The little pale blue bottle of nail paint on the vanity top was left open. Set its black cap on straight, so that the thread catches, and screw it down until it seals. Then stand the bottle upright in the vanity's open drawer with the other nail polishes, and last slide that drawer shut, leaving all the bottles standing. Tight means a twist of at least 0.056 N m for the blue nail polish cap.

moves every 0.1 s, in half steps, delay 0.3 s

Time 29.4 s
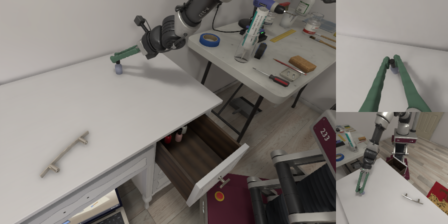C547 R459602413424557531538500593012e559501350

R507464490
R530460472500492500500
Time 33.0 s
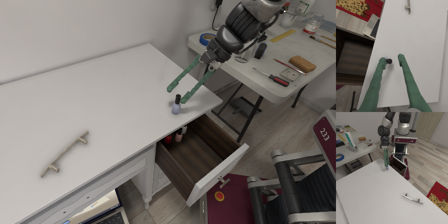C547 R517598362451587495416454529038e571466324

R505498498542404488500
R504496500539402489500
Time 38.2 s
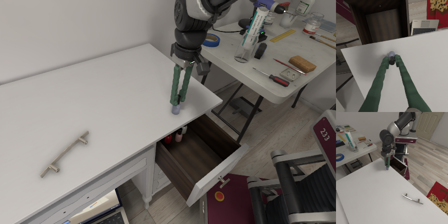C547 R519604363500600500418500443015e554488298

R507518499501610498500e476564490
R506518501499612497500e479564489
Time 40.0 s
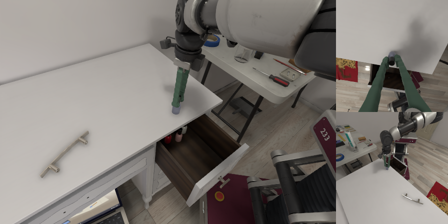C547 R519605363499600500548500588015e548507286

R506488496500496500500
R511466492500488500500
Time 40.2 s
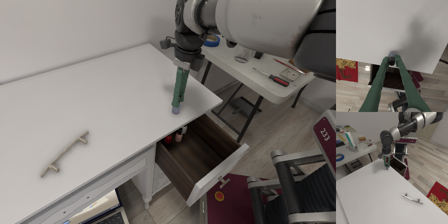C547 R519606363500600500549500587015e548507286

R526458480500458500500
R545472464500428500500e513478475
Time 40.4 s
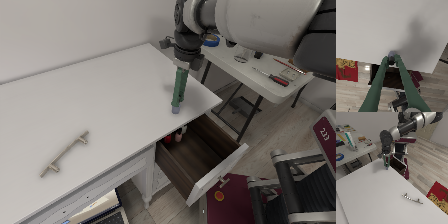C547 R519605362500600500549500587015e548507286

R552492455500414500500e514484469
R553500453501412498500e514484473
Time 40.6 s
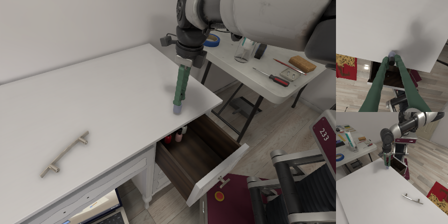C547 R520601361500600500542500591015e549504285

R554502456501412498500e515480479
R551504456500416500500e513484482
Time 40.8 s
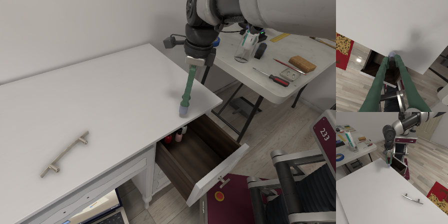C547 R526600357499600500513500599015e552499281

R540504464500432500500e509492487
R530502477498452499500e501502494
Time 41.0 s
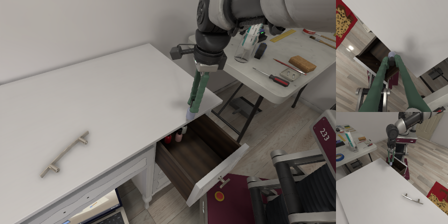C547 R531600352500600500480500598015e555495277

R517500488498474499500
hold
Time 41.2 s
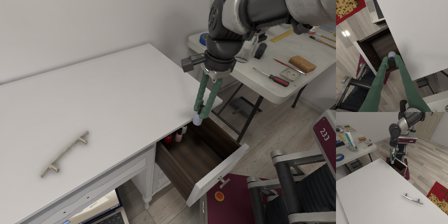C547 R536601347499600500452499588015e558491275

hold
hold
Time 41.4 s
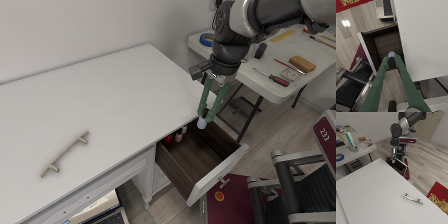C547 R539601345500600500439500580015e559488273

hold
R502520501
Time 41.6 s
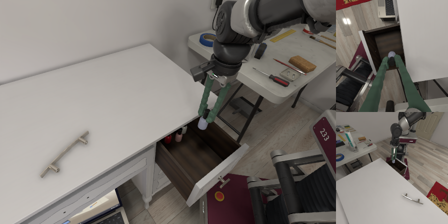C547 R539601345500600500438500579015e560488273

R502546501
R502574501
R503590499e459586515
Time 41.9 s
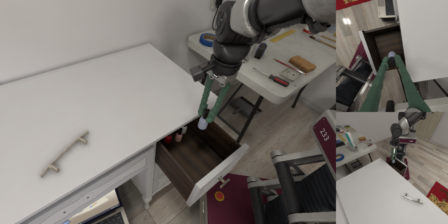C547 R539601345500600500438500579015e559488273

R504600500e459596515
R505604498e463596520
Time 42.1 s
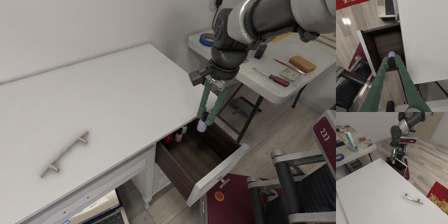C547 R539606345500600500438500579015e558491274

R503604499e469594518
R503602499e473594522
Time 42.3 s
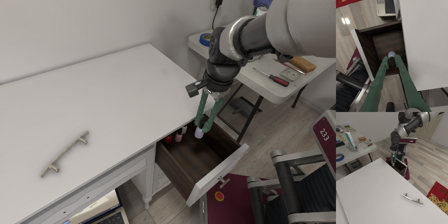C547 R539616345500600500438501579015e554498276

R503590499e479586519
R504578500e485578517
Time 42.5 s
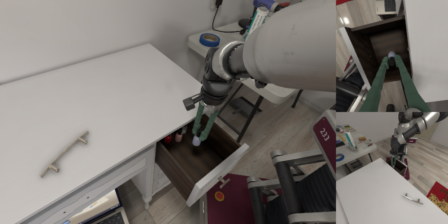C547 R539627345501600500438501579015e550506277

R504552500e491558509
R503534499
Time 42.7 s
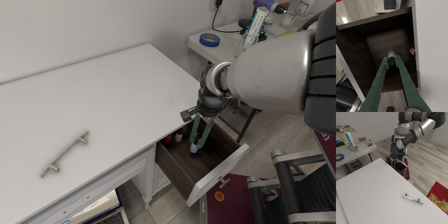C547 R539639345501600500438501579015e548515279

R503520499
R504516500
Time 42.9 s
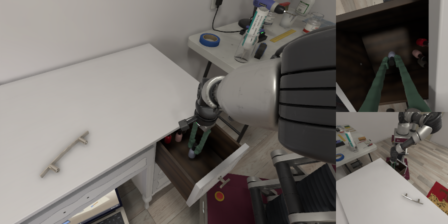C547 R539648345500600500438500579015e546522281

R503508499
hold
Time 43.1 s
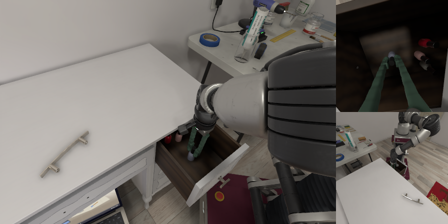C547 R539652345500600500438500579015e546526281

hold
R503502499500502500514
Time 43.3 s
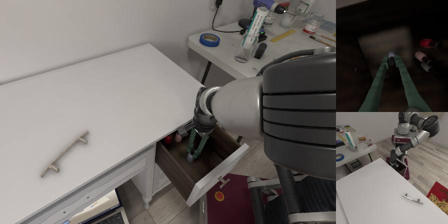C547 R539654345500600500438500578015e546527282

hold
hold
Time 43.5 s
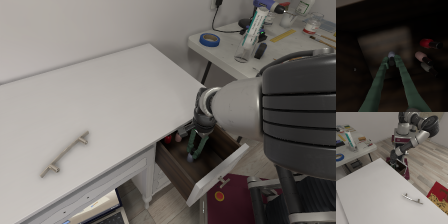C547 R539654345500600500438500578015e546527282

hold
R504484500
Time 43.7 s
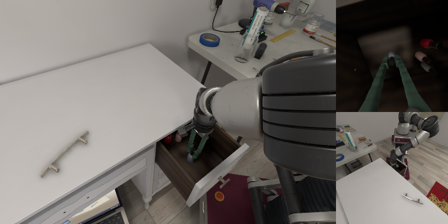C547 R539654345500600500438500579016e546527282

R504460502
R502432501e505462494
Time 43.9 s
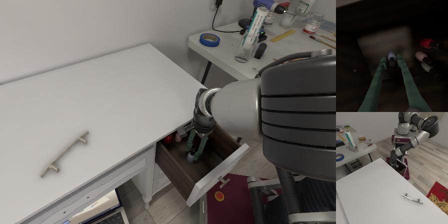C547 R539655345500600500439500579029e546528282

R501412498e510446489
R503400499e513440487
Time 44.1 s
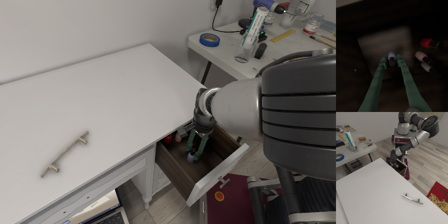C547 R539654345500600500439500579029e546527282

R502396501e516440486
R513406488500512500503e521446477
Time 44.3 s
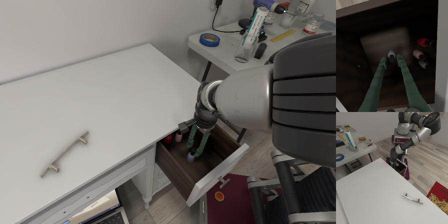C547 R539647345500600500439500579029e546521281

R529422470500536500500e525454463
R541448449498558499506e526470453
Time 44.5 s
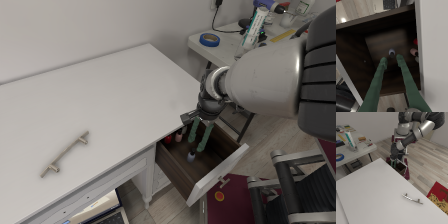C547 R539636345500600500439499579029e548512279

R552480437499574497500e524492447
R558502430499582497504e523504446
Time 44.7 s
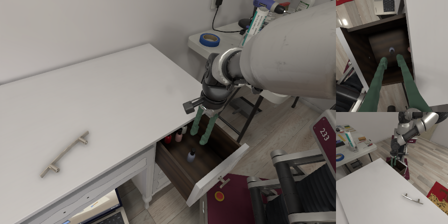C547 R539626344499600500442499581032e551504276

R558506429500584500500e524504447
R558506429500586500505e526500448
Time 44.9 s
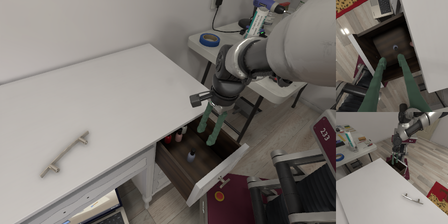C547 R544619339499600500460500592038e555498271

R558506429499584497500e528498454
R553518435503582504508e528510449
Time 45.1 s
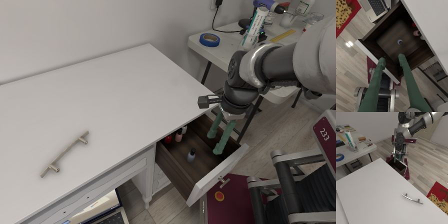C547 R549619331500600500490500599042e559497265

R547540443510578512500e529538434
R535564462519562521508e531582412
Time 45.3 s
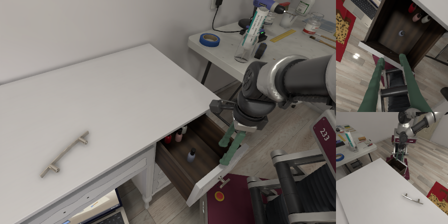C547 R556620324499600500522500598047e563495258

R515582488527538527500e541632397
R504580504529522528503e551646407
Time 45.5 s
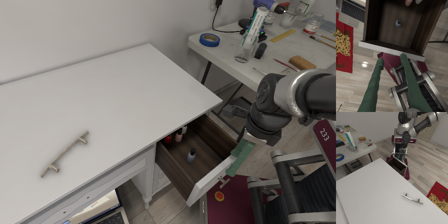C547 R561622316498600501550500586055e567495252

R501564507522514522500e547614434
R500540504514508516500
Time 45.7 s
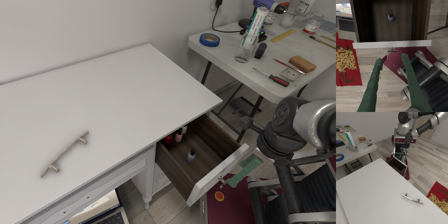C547 R564628312492599509570499572063e572503242

R499516502
hold
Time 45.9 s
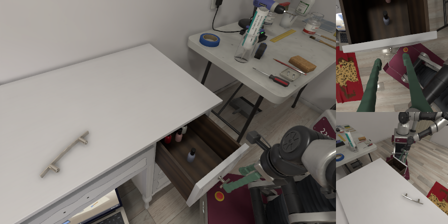C547 R565637312484596521576498565066e579520229

hold
hold
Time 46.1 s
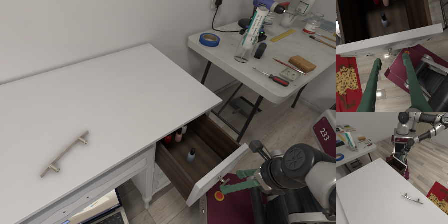C547 R564642313479594528578500562066e585529224

R504500500
hold
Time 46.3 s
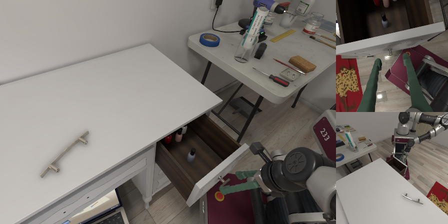C547 R564643313478593528578500562066e585530223

hold
hold
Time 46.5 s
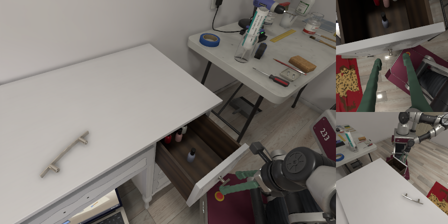C547 R564643313478593528578500562066e585530223

hold
hold
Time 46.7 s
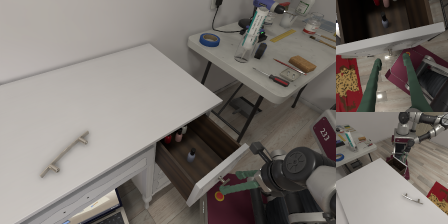C547 R564643313478593528578500562066e585530223

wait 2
R498524508
R493546514500502500490
R492550516
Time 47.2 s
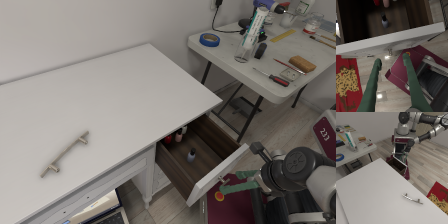C547 R564643313478593528578500562066e585530223

R495540511
R499522506
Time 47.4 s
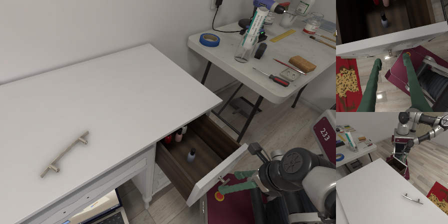C547 R563646314478593528578500562065e584532224

hold
hold
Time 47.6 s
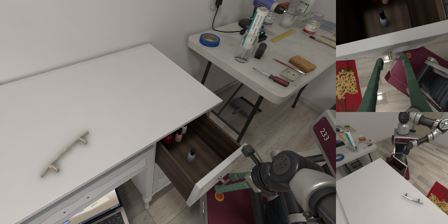C547 R562651316478593528579500562056e582537226

R503500499500500500460
R503500499500500500460
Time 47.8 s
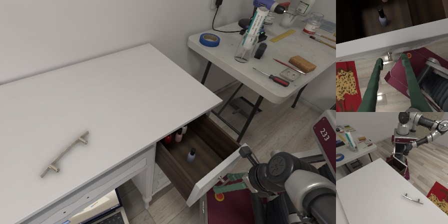C547 R562653316478593528579500562056e581540226

R504500500500500500460
R508500502500500500490
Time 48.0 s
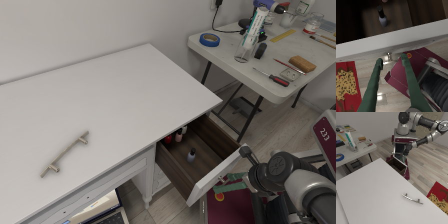C547 R562653316478593528579500562055e581540227

R506500505500500500490
R496500516500500500490
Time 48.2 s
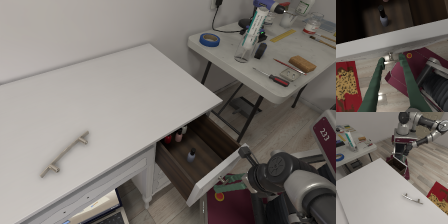C547 R561653316478593528579500562042e581540226

R484500532e459510537
R470500550
R463500560
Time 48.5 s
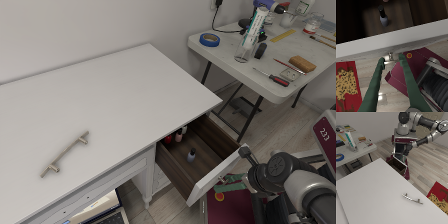C547 R561653316478593528579500562041e581540227

R454500569
R452500572
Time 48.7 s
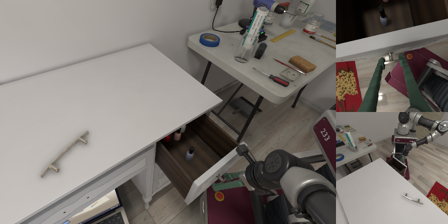C547 R559653318478593528579500562041e579541229

R451500574e438508578
R452500572
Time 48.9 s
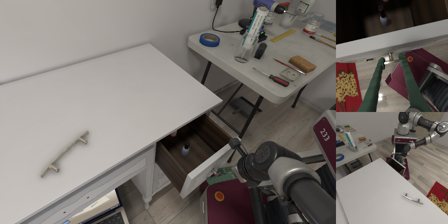C547 R555653324478594528578500562041e573541234

R454500569
R459500562
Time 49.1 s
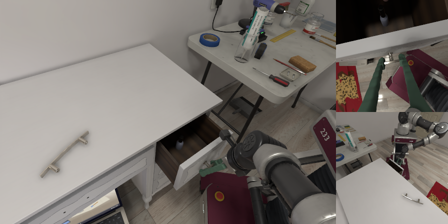C547 R549653331478594528578500562041e566541241

R469500552
R477500540e476506544
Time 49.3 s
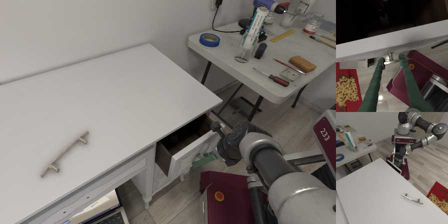C547 R543653338479594528578500562041e561542248

R486500529
R491500522
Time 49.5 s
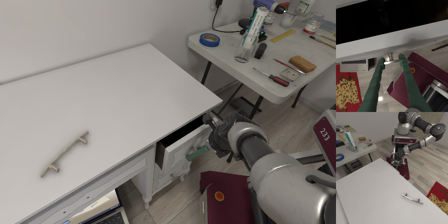C547 R538653344479594528578499562041e557541254

R495500518
R495500518
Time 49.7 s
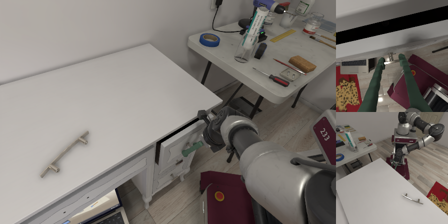C547 R535653348479594528578499562041e555541258

R495500518
R495500518
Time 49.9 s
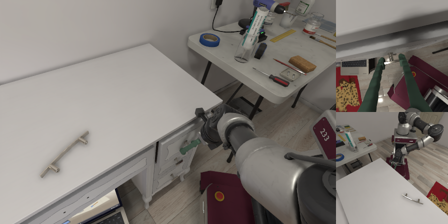C547 R534653350479594528578499562041e554541260

R496500516
R497500514
